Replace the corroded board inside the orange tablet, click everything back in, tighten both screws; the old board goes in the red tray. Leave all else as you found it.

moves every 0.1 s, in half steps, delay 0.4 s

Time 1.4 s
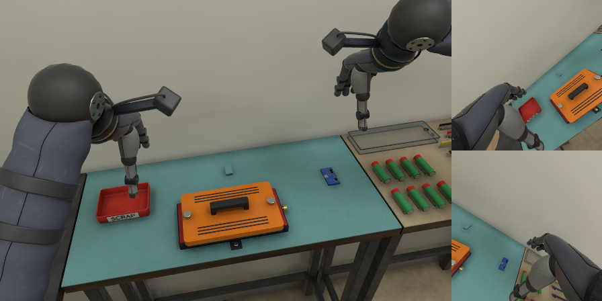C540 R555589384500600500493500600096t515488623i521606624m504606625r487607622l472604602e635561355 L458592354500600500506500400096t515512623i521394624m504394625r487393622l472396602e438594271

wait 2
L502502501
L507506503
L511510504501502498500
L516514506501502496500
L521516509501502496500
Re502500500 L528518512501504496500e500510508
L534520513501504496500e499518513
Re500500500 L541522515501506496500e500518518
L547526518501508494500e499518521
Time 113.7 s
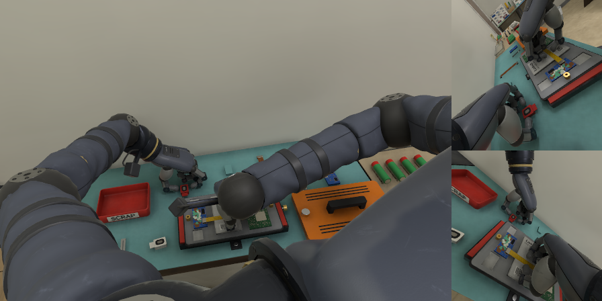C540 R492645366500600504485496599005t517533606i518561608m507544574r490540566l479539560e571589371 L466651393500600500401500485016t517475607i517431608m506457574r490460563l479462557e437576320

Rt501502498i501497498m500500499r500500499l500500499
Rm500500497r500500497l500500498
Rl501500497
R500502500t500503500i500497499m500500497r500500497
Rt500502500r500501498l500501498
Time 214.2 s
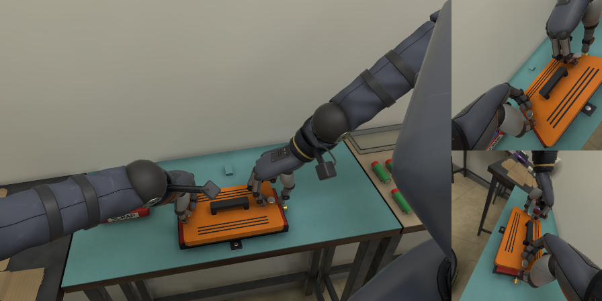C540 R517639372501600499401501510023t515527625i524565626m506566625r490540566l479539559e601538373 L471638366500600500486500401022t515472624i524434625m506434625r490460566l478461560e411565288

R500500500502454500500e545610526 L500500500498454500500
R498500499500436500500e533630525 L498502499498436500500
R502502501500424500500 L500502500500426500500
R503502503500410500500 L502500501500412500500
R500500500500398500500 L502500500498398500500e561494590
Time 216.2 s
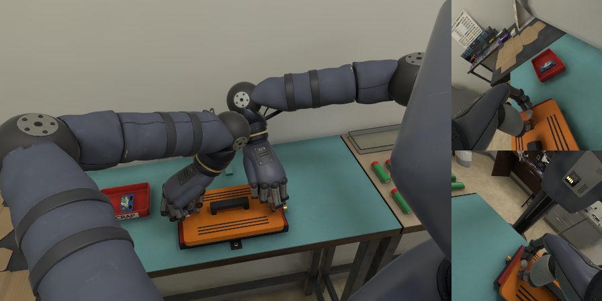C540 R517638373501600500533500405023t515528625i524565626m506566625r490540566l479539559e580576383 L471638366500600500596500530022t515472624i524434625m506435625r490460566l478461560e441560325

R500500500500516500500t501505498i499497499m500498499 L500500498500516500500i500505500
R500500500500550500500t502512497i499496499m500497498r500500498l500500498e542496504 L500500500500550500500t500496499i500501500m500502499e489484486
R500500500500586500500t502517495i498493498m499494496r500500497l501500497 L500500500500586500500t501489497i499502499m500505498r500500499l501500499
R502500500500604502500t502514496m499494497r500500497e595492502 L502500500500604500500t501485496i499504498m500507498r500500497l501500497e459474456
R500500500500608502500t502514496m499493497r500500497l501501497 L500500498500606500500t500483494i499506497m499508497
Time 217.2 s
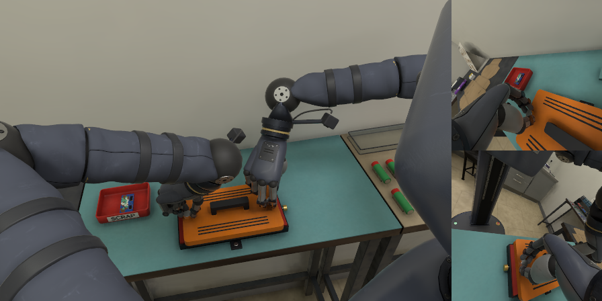C540 R517639373501600500449501414009t514535624i524559626m506560625r490540562l479540556e599575384 L471638366500600500584500446008t517465624i524443625m506441626r490460563l479461557e432555316

R498498499500558502500e492420483 L496500501504558499500t498485495i499504499r500499497l500499498
R498498500500544500500 L497500503502546500500
R498498500498540500500r499501499l500501499 L497500503500540498500
R498498500498540500500e474446486 L497500503500538498500t497485495r499499499l500499498
R500500498500542500500e493486496 L497500503500540500500
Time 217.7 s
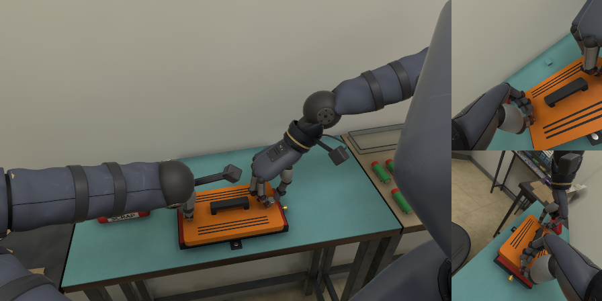C540 R517638373501600500402501479009t515535624i525558625m506559625r490541558l479540552e613561380 L471638366500600500518500402008t517465624i524444624m505441626r490460559l479460554e418556297

R498500499500544500500r500501499e516532508 L497500503500542500500
R498498500500546500500e524560515 L497500503500542500500r500498499
R498498500500546500500e518568516 L497500503500544500500
R498498500500548500500e508558515 L497500503500544498500e509478504
R499498502500548500500 L497500505500544500500e496512501
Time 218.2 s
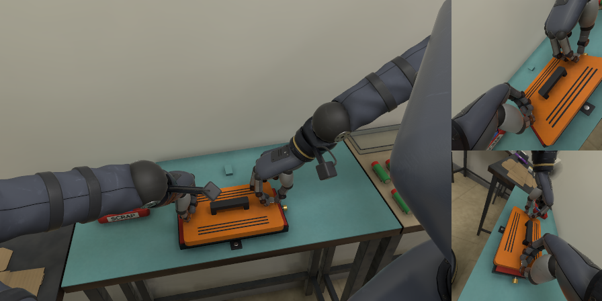C540 R517639373501600500401501516009t514535624i524558625m506559625r490542557l478542551e608547376 L471638365500600500479500402008t517465624i524444625m505441626r490459557l478459551e415555290

R499498502500548500500 L497500505500546500500t496485495e480552492
R499498502500550500500 L497500505500548498500e475574491
R499498502500550500500 L497500505500548498500
R499498502500554498500 L497500505500552498500
R499500502500568498500 L499500504500566500500
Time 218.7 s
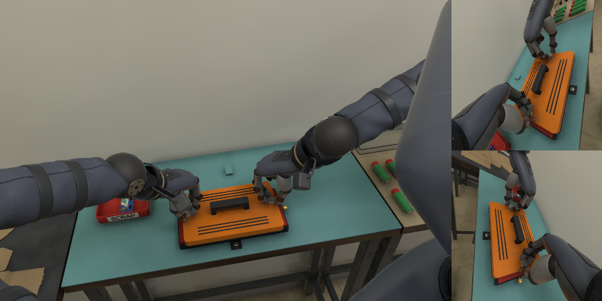C540 R517638373500600499414500552009t514535624i524558625m506559625r490542556l478542551e611561380 L471638365499600500445500416008t517466625i524444625m505442626r490457556l478459551e415552289

R499500502500582498500e417506507 L499500504500582500500
R499500502500594498500e404500502 L499500506498594499500
R499500504500602498500e401500497 L499500506498602499500t495486495i499503499m500508496
R501500504500608498500 L501500506498606499500
R501500504500610498500e418522491 L503500505498608499500e555512586
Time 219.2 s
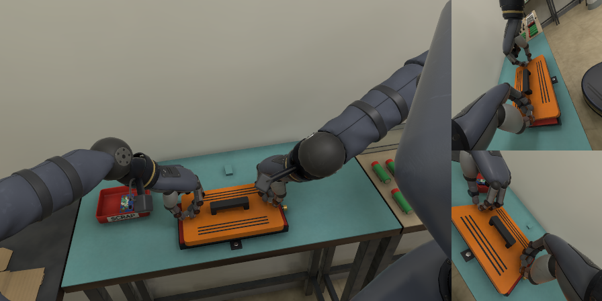C540 R517638372499600499457501590009t514535624i524558625m506559625r490542556l478542551e600564382 L471638365499600501408500460008t516465625i524444625m505441626r490457556l478459551e412568290

R501500504500608498500e424492483 L503500505498608500500
R502500501500608498500t505516495e428468476 L505500505498608500500
R502498501500592498500e445460476 L505498503498590500500m500510495
R502500500497566497500e451434466 L507498503498566500500
R502500501498540499500e458422461 L507498503498540500500
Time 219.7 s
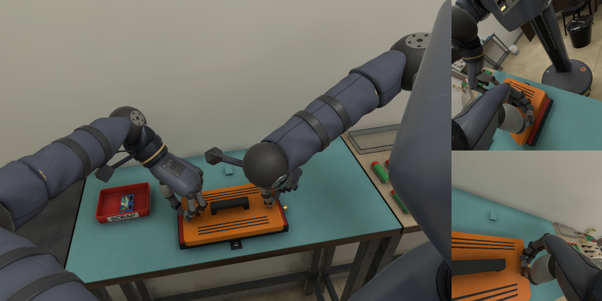C540 R517639373499600500548501588009t513534624i524557625m506559625r490542556l478542551e577567381 L470638365500600501414500551008t516465624i524443625m505440626r490457556l478459551e421574308

R502498501500518500500
hold
hold
Rt503511497i498495499m500496499 L506498501t497491497i499503499m500507497
R502498501498498499500t501503499i500499499m500499499 L506498501500498500500t499497499i500501500m500502499
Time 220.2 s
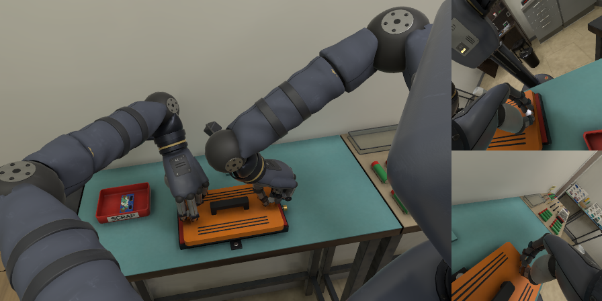C540 R517638373500600501590500544009t514534624i524558625m506559625r490542556l478542551e562553373 L470638366500600500460500592008t515465624i524443625m506440626r490457556l478459551e432574321

R502500501498494499500t500499500i500501500m500501500 L506498501500494500500t500501500i500499500m500499500
R502500501500484500500t500498500i500502500m500502500 L506500501500484500500t500502500i500498500m500498500
R502500501500450502500t500497500i500504500m500504500 L506500501498448499500t499503500i500496500m500497500
R502500500500414500500t501496500i500505500m500505500r500500501e533486509 L504500501498412499500t499505500i500496500m500496500e454504453
R501500498500396500500t501496499i500505500m500504500r500498503l500498504e557508523 L500498500500394500500t499505500i499494500r500502503l501502503
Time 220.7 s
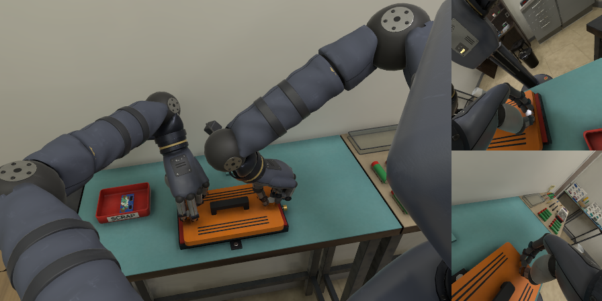C540 R517638373500600500590500544010t514533625i524558625m506559625r490542556l478542551e561552373 L470638366500600501459499591009t516465624i524443625m506439626r490457556l478459551e433574321

R500500498500392500500r500498506l500499503e578530535 L500496498500392500500r500502507l500502505
R502500500500392500500t500499500m500501500r500499504l501498506e587530531 L501498498500392498500i500497500r500502506l500501504
R502500500500394500500l501499504 L502500500500392498500r500500502l500500502
R500500498500394502500t500501500r500500502l501499504e596490508 L500498500500392498500r500500502l501500502e456476420
R500498498500396502500l500500502 L500498498501394498500m501500499r500500502
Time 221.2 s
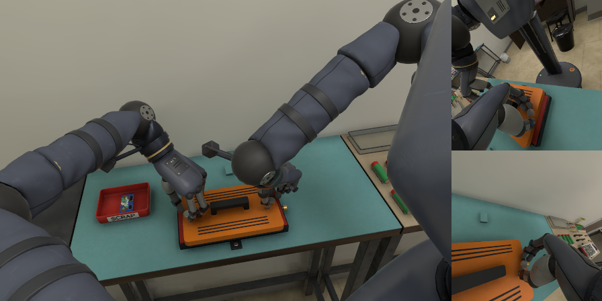C540 R517638373500600500545500589022t515528624i524564625m506565625r490541558l478540553e568551375 L471638366499600500412499548021t515472625i524436625m506435626r490459558l479460552e424574313

R501498498500410502500r500500502 L501498498502410500500r500501503
R502500500499428502500r500500502l500500501e571494495 L504498499500428500500r500500502l500500502e495450470
R502502501498438500500i499501500r500500502 L500500502500436500500r500500502e507434488
R500500502500442500500r500500502 L498500500500440500500l500500502
R500498500500446500500 L500500498500446500500e512454499
